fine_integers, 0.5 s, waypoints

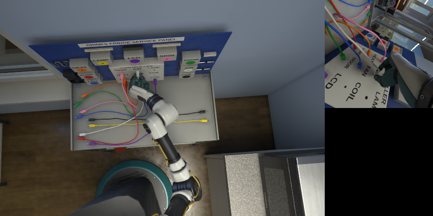R 575 -297 221, 93 -24 -29, 24 97 -5, 0, tips 16 38 123, 16 59 125, 7 45 62, -10 43 56, -22 41 51. Base. Camera 236 -290 1270, 17 -6 -98, -32 -95 0
57480,-29737,22052,1926,18647,-2075,0,1602,3824,12343,1624,5895,12498,684,4508,6243,-1006,4298,5589,-2177,4144,5100,0,0,0

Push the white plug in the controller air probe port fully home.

57372,-29737,21956,1920,18602,-2094,0,2076,7687,10143,2374,2048,10148,682,4509,6233,-1018,4327,5567,-2104,4049,5197,2,18,5
